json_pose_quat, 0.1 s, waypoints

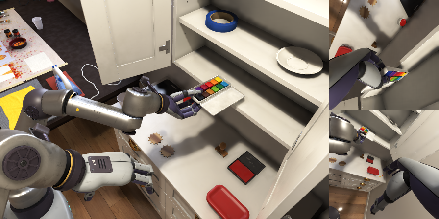R 334 -205 530, 0 0 -100, 99 -14 0, 106, tips 16 -12 136, 28 115 137, 6 116 138, -18 116 134. L 709 22 426, 99 -6 11, -11 -3 99, 9, tips 17 -38 136, 23 -63 138, 6 -63 137, -13 -61 133. Camera 317 -455 1043, 31 58 -75, 88 -47 0
{"right": {"position": [0.334, -0.205, 0.530], "rotation": [0.000, 0.753, 0.657, 0.000], "gripper": 0.106, "thumb": [0.016, -0.012, 0.136], "index": [0.028, 0.115, 0.137], "middle": [0.006, 0.116, 0.138], "ring": [-0.018, 0.116, 0.134]}, "left": {"position": [0.709, 0.022, 0.426], "rotation": [0.535, 0.494, 0.447, 0.519], "gripper": 0.009, "thumb": [0.017, -0.038, 0.136], "index": [0.023, -0.063, 0.138], "middle": [0.006, -0.063, 0.137], "ring": [-0.013, -0.061, 0.133]}}

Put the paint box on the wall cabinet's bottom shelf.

{"right": {"position": [0.335, -0.205, 0.530], "rotation": [0.000, 0.753, 0.658, 0.000]}, "left": {"position": [0.759, 0.029, 0.416], "rotation": [0.538, 0.489, 0.440, 0.528], "gripper": 0.000, "thumb": [0.018, -0.062, 0.127], "index": [0.021, -0.044, 0.130], "middle": [0.005, -0.055, 0.134], "ring": [-0.013, -0.058, 0.132]}}
